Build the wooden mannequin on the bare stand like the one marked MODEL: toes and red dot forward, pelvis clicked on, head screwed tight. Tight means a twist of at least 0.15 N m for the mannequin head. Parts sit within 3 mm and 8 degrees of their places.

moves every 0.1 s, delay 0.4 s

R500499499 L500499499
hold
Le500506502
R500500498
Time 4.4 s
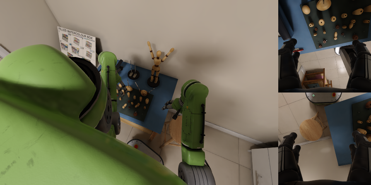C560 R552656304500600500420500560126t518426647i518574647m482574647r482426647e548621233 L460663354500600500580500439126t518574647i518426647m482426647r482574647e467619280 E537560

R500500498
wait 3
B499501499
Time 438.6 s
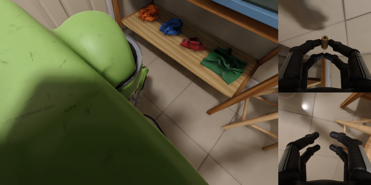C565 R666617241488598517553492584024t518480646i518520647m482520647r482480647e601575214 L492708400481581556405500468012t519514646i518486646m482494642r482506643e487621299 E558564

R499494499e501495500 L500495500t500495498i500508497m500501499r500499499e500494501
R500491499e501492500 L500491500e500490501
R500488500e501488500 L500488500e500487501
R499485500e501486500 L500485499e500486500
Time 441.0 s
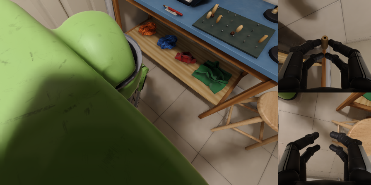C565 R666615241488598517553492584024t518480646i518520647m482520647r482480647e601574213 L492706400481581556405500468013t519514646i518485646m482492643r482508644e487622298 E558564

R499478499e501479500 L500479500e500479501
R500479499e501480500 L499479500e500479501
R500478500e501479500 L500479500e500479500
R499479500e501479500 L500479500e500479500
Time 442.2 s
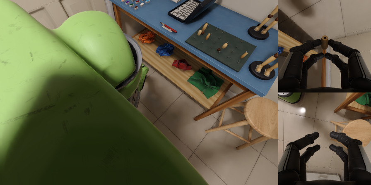C565 R666615240488598517553492584024t518480646i518520647m482520647r482480647e601574213 L492706400481581556405500468013t519514646i518485646m482492643r482508644e487621298 E558564

R499479499e501480500 L499479499e500480500
R499479499e501480500 L500479500e500480500
R499480500e501481501 L500480500e500480501
R499480500e501481501 L500481500e500481501
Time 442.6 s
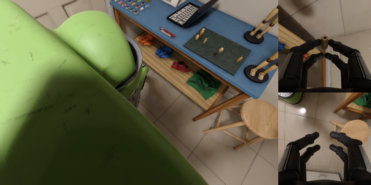C565 R666615241488598517553492584024t518480646i518520647m482520647r482480647e601574213 L492706400481581556405500468013t519514646i518485646m482492643r482508644e487621298 E558564

R499480500e501481501 L500480500e500481500
R499480499e501481500 L500481500e500482500
R499481499e501482500 L499481500e500482500
R499482499e501483500 L499482500e500482501
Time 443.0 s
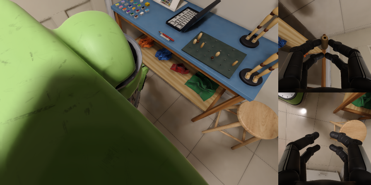C565 R666615241488598517553492584024t518480646i518520647m482520647r482480647e601574213 L492706400481581556405500468013t519514646i518485646m482492643r482508644e487621298 E558564

R499482500e501483501 L499482500e500482501
R499482500e501483501 L500483499e500482501
R499484500e501485500 L500485499e501483501
R499488499e500487500 L500487500e501485502
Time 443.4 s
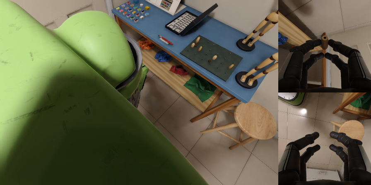C565 R666615240488598517553492584024t518480646i518520647m482520647r482480647e601574213 L492706400481581556405500468013t519514646i518485646m482492643r482508644e487621298 E558564

R499492499e500490500 L499491500e501489502
R499494499e501494500 L499495499e501493501
R499497500 Le500498500
hold
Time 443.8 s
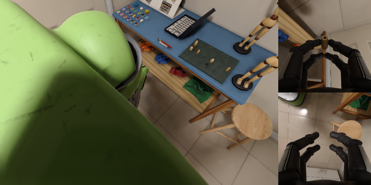C565 R666616241488598517553492584024t518480646i518520647m482520647r482480647e601574213 L492706400481581556405500468013t519514646i518485646m482492643r482508644e487621298 E558564

Re501500500 Le501500500
hold
hold
R499498499e501499500 L499498500e501499501
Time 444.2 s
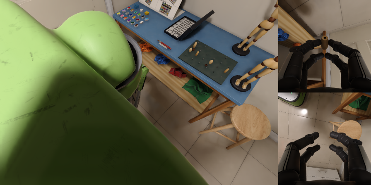C565 R666617241488598517553492584024t518480646i518520647m482520647r482480647e601574213 L492707400481581556405500468013t519514646i518485646m482492643r482508644e487620299 E558564

R499494499e501495500 L500495500e501496501
R499489499e501490500 L500490500e501491500
R499484500e501486501 L500484500e500487500
R499480500e502482501 L499479499e500484498
R499479499e502481501 L499479499e500483498
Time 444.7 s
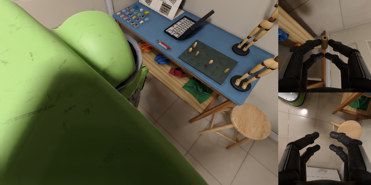C565 R666616241488598517553492584024t518480646i518520647m482520647r482480647e601574213 L492707400481581556405500468013t519514646i518485646m482492643r482508644e487620299 E558564

R499480499e501482500 L499481500e500483500
R499483499e501483500 L499483500e500484501
R499483500e501483501 L500483500e500483501
R499483500e501484500 L500483500e500483501
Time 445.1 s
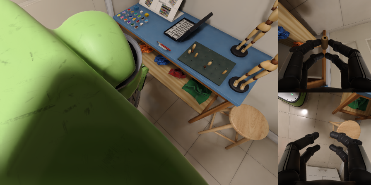C565 R666615241488598517553492584024t518480646i518520647m482520647r482480647e601573213 L492706400481581556405500468013t519514646i518485646m482492643r482508644e487620298 E558564

R499482499e501483501 L500481500e500483501
R499481499e501483500 L499481500e500483500
R499482499e501483500 L499482500e500483501
R499483500e501484501 L499484500e501483502
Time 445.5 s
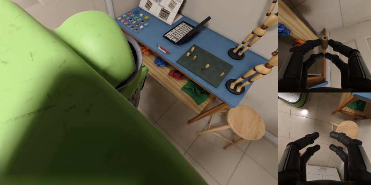C565 R666615241488598517553492584024t518480646i518520647m482520647r482480647e601573213 L492706400481581556405500468013t519514646i518485646m482492643r482508644e487620298 E558564

R499483500e501483501 L500483500e500483501
R499482500e501483500 L500483500e501483501
R499481499e501483500 L499482499e500483500
R499482499e501483500 L499482499e500483500
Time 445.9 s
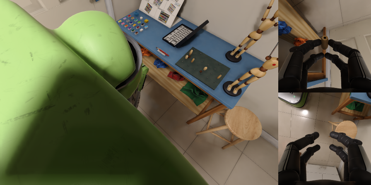C565 R666615240488598517553492584024t518480646i518520647m482520647r482480647e601573213 L492705400481581556405500468013t519514646i518485646m482492643r482508644e487620298 E558564

R499483499e501484500 L499483499e501483501
R498482499e501483500 L500482500e500483501
R498482499e501483500 L500482500e500484500
R499483500e501484500 L499483500e500484500
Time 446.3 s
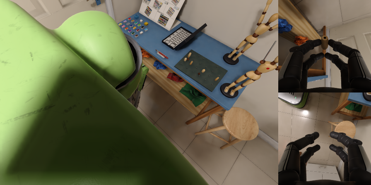C565 R666615241488598517553492584024t518480646i518520647m482520647r482480647e601573213 L492706400481581556405500468013t519514646i518485646m482492643r482508644e487620298 E558564

R499485500e501485501 L499485499e500485501
R499485500e501485501 L499485500e501484501
R499483499e501484500 L500484500e501484501
R499482499e501484500 L499483500e500484500
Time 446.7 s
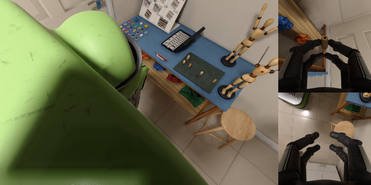C565 R666615240488598517553492584024t518480646i518520647m482520647r482480647e601573213 L492705400481581556405500468013t519514646i518485646m482492643r482508644e487620298 E558564

R499484499e501485500 L499484499e500485500
R499485499e501486500 L499485499e500485500
R498485499e500485500 L500485500e501485501
R499483499e501484500 L500484500e500485501
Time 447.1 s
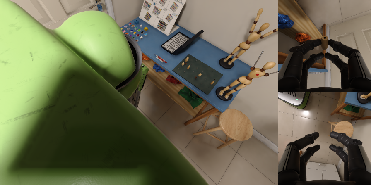C565 R666615241488598517553492584024t518480646i518520647m482520647r482480647e601573213 L492706400481581556405500468013t519514646i518485646m482492643r482508644e487620298 E558564

R499484500e501485501 L499484500e501485501
R499484500e501486501 L499484499e501485501
R498485500e501486501 L499485499e501485501
R499486499e501486500 L499486499e501485501
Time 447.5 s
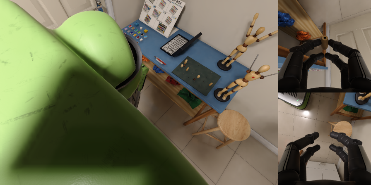C565 R666615240488598517553492584024t518480646i518520647m482520647r482480647e601573213 L492705400481581556405500468013t519514646i518485646m482492643r482508644e487620298 E558564

R499488499e500488500 L499489500e501487503
Re500493500 L499494500e501491503
hold
hold
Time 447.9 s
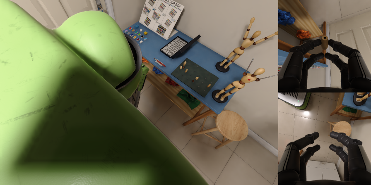C565 R666615241488598517553492584024t518480646i518520647m482520647r482480647e601573213 L492705400481581556405500468013t519514646i518485646m482492643r482508644e487620298 E558564

L500499499
hold
hold
R496496498502497498500 L507497499501499498500
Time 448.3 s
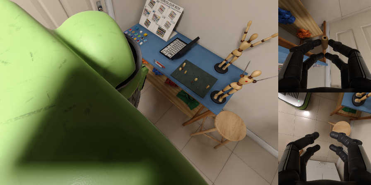C565 R666616241488598517553492584024t518480646i518520647m482520647r482480647e601573213 L491707400481581556405500468013t519514646i518485646m482492643r482508644e487620299 E558564

R492493498504492495500 L518495498502497495500
R488490496506485492500 L532491497503495491500
R484488495509480490500 L543488495504494488500
R482487493511478490500 L553485492505493485500t500495499i499509497m500501500r500499500
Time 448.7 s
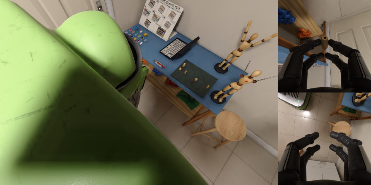C565 R666616241488598517553492584024t518480646i518520647m482520647r482480647e601573213 L492706400481581556405500468013t519514646i518485646m482492643r482508644e487620299 E558564

R481487492513477490500 L559483490505493483500i499509497
R482488492513478491500 L563480489504493481500t500494498i499511496m500503500r500497500
R484488493513479492500e489507486 L564479487504493481500t500492497i499512496m500504499r500496499e504497498
R488490494511482494500e494504489 L563479485503494481500t500491496i499513495m500505498r500495498
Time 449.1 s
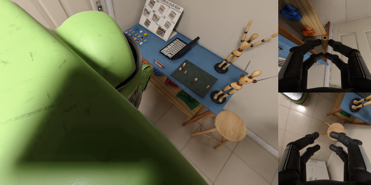C565 R662613240494597523535480592024t518480646i518520647m482520647r482480647e594576210 L504703399486580558408512462013t519514646i518485646m482492643r482508644e488619297 E558564

R492493495508487497500e499503492 L561477484503495481500t500490496i499515494m500507497r500493497
R495495497505493499500 L560475483502495480500t500489495i499516493m500508496r500492496
L558475481501496480500
L557472480501497479500i499516493
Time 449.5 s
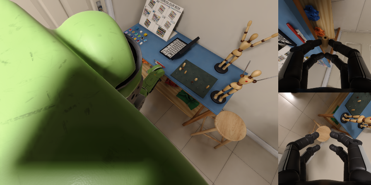C565 R655607237498592539502461592024t518480646i518520647m482520647r482480647e586579204 L530696395499578562419536454012t519515647i518486646m482493644r482507644e491618295 E558564

L556471478500497479500t500489496i499517493
L554470476499497479500i499517493
L552468476498497479500
L549468474497498480500
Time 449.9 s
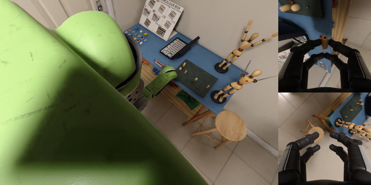C565 R653605236495589546490453588024t518480646i518520647m482520647r482480647e585580202 L555685388515574566435557450011t519514646i518486646m482494643r482506643e494617294 E558564

L550466472496499479500
L549464470495499479500
L547462469494499479500
L544461467492500480500e509492498
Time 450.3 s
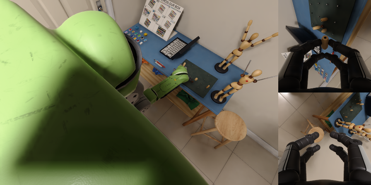C565 R653605236495589546490454588024t518480646i518520647m482520647r482480647e585579202 L578673378532568566457573447011t519514646i518487646m482494643r482506643e496616292 E558564

L541461467492501480500e508491498
L538461467492501481500
L534463468491501482500
L527467473492501485500t500490496i499514494m500506498r500494498
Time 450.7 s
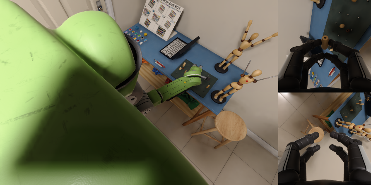C565 R653605236495589546490454588024t518480646i518520647m482520647r482480647e585579202 L599659366549560563481578441011t519514646i518487646m482494643r482506643e500615291 E558564

L518475480494501488500t500489495i499516493m500507497r500493497
L509485488496501493500i499515493
L503494495t500493497i499510496m500502499r500498499
Lt500495498i499507497m500499500r500501500
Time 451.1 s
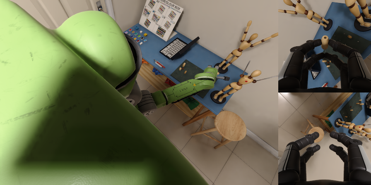C565 R653606236495589546490454588024t518480646i518520647m482520647r482480647e585580202 L616644352564552556501573432011t519514646i518487646m482494643r482506643e503613290 E558564

Li499507497
Li499507497
Li499508497
L498499500
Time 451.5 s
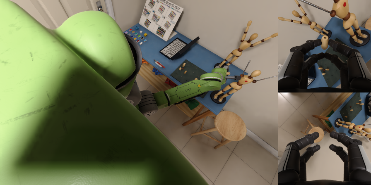C565 R653606236495589546490453588024t518480646i518520647m482520647r482480647e585580202 L622636347570548553508568427012t519514646i518486646m482494643r482506644e504612289 E558564

L497499500
hold
hold
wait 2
B503505499
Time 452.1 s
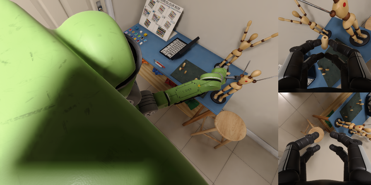C565 R653606236495589546490453588024t518480646i518520647m482520647r482480647e585580202 L621637347570548553508568427012t519514646i518486646m482492644r482507644e504612289 E558564

B508514498
B513523496
B518531495
B522539493
B527547492
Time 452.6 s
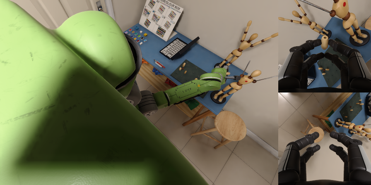C565 R653606236495588546490453588024t518480646i518520647m482520647r482480647e585580203 L621637347570548553508569428012t519514646i518486646m482492644r482507644e504612290 E558564

B530552491
B533557491
B534559490
B535561490
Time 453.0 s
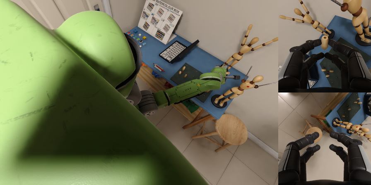C564 R653606237495588546490453588024t518480646i518520647m482520647r482480647e585580204 L621637348570548553508569428012t519514646i518486646m482492644r482507644e504612291 E558564

B536563489
B536563489
B535561490
B533557491
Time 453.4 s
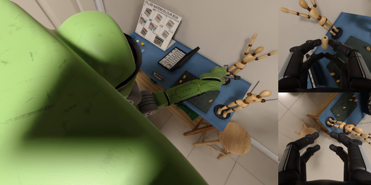C565 R653606237495589546490453588024t518480646i518520647m482520647r482480647e585580203 L621637347570548553508568427012t519514646i518486646m482492644r482507644e504612290 E558564

B531553491
L499498498 B528548492
B524541493
B519533494
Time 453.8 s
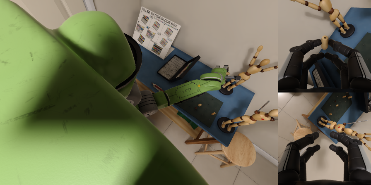C565 R653606236495589546490454588024t518480646i518520647m482520647r482480647e585580202 L621637346570548553508568427012t519514646i518486646m482492644r482507644e504612289 E558564

B514526495
B509517497
B505508499
hold
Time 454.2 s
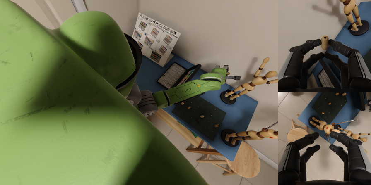C565 R653605236495589546490454588024t518480646i518520647m482520647r482480647e585580201 L621637346570548552508568427012t519514646i518486646m482492644r482507644e503612288 E558564

hold
Li499508497
Li499508497
Li499508497
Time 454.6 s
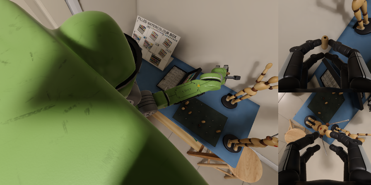C565 R653605236495589546490454588024t518480646i518520647m482520647r482480647e585580200 L621637346571548552508568427012t519514646i518486646m482492644r482507644e504612288 E558564

Li499508497
Li499508497
Li499508497
Li499508497
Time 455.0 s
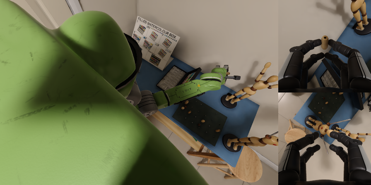C565 R653606236495588546490453588024t518480646i518520647m482520647r482480647e585580203 L621636347570548553508569428012t519514646i518486646m482492644r482507644e503612290 E558564

Li499508497
Li499508497 E495500
Li499508497 E478498
Li499508498 E449495
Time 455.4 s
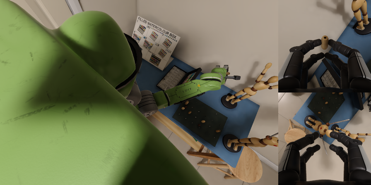C565 R653606236495589546490454588024t518480646i518520647m482520647r482480647e585580202 L621637347570548553508568427012t519514646i518486646m482492644r482507644e504612289 E558564

Li499508498 E415491
Li499508497 E383488
Li499508497 E359485
E346484
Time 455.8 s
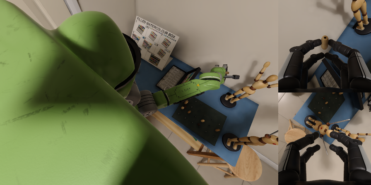C565 R653606240494589546488453588024t518480646i518520647m482520647r482480647e586580204 L619637349569548554509568428012t519514646i518486646m482492644r482507644e502612289 E557564

E345484
E356485
E379487
E411491
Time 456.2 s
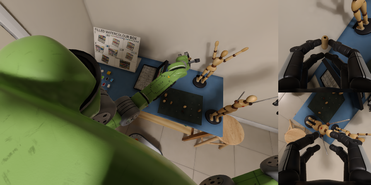C562 R638606300476589540454454575024t518480646i518520647m482520647r482480647e591581241 L562637387542548577538568438012t519514646i518486646m482492644r482507644e480613285 E533562

E447495
hold
hold
hold
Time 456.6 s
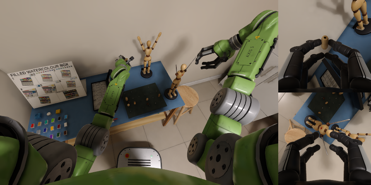C559 R574607367457589519419454535024t518480646i518520647m482520647r482480647e570582291 L462638394489548587567568471012t519514646i518486646m482492644r482507644e454614263 E498558

hold
Li499508497
Li499508497
L502498498500500499500i499508497
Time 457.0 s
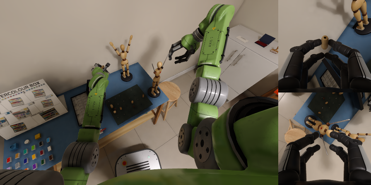C558 R548608378455589511414453520024t518480646i518520647m482520647r482480647e558582302 L434639384474548584571568483012t519514646i518486646m482492644r482507644e449614254 E487557

L510494496501501496500i499508497
L521489493503502491500i499508497e502502493
Re500500501 L534483489504503485500i499508497e503504489
L544479486505503481500i499508497
L551475486506504479500t500494498i499509497m500502500r500498500
L554477486505505477500t500492497i499511496m500503499r500496499
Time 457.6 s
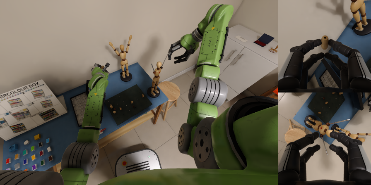C558 R548608378455589511414454519024t518480646i518520647m482520647r482480647e558582302 L435638384475548584573567484012t519514646i518486646m482492644r482507644e449614254 E487557

L556477488505505476500t500491497i499513495m500505498r500495498
L558478490505505476500t500490496i499514494m500506497r500494497
L558480492504505476500t500489495i499516493m500508496r500493496
L558481493503505476500i499517492r500492496
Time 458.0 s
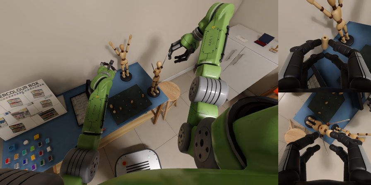C558 R548607378455589511414454519024t518480646i518520647m482520647r482480647e558581302 L452629379490546588586549484012t519514646i518486646m482493644r482507644e450614248 E487557

L559481492503505476500i499517493
L558481491503504477500i499517493
L553482489503503478500i499516493
L545484489502502481500t500491497i499514495m500505498r500495498
